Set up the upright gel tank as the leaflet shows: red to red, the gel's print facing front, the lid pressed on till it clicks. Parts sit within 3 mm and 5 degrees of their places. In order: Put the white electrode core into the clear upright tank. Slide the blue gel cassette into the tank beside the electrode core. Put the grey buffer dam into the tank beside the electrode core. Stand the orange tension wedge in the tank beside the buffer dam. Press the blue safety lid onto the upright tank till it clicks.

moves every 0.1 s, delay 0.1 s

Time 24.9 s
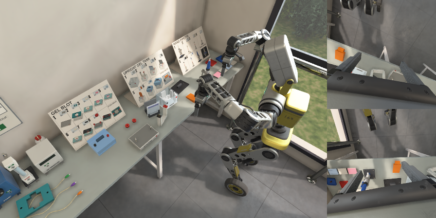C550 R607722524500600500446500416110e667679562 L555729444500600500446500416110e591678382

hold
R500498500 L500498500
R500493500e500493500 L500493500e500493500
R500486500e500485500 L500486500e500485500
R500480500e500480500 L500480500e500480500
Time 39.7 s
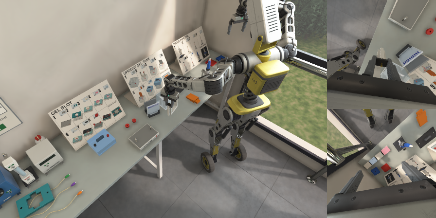C550 R633688595500600500406500466110e704646588 L509748470499600499415500553030e559666426

L490468551497510502500
L489476556497511503500
L489483555498511503500
L490489550499510502500
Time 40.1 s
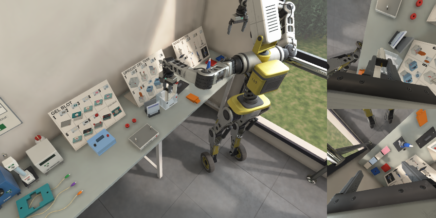C550 R633689595500600500406500466110e704646588 L505733491496600495424500564030e547664435

L492500537499508502500
L495511525499505501500
L497518514500503501500
L498522507
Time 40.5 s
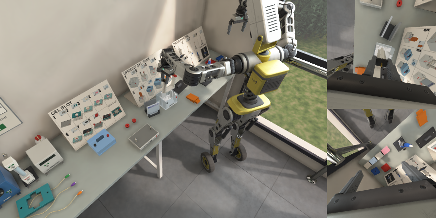C550 R633689595500600500406500466110e704646588 L501733508493599493432500573030e535669446

L500523502
L500520500
L501512499
L500505500
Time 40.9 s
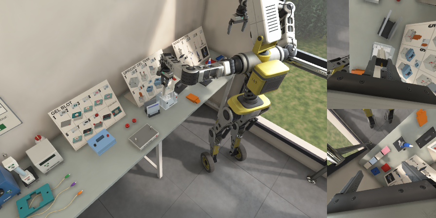C550 R633689595500600500406500466110e704646588 L501742510492599493433500574030e533671449

L500501500
hold
hold
hold
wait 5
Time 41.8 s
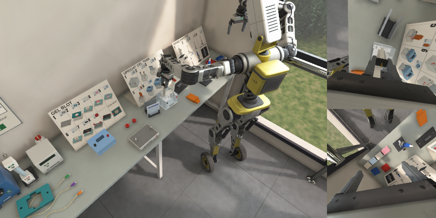C550 R633689595500600500406500466110e704646588 L501744509492599493433500574030e533671449

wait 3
L499503500500502499500
L498507501500503499500
L499509501500502500500
L501509501
L501508501
